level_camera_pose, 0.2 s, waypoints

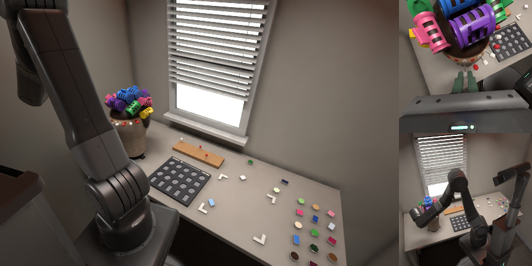R -393 421 691, 42 85 33, 62 0 -79, 10. Base. Camera 672, 4 56 83, 100 -6 0
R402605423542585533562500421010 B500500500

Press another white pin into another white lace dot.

R404606424542584533562500421000
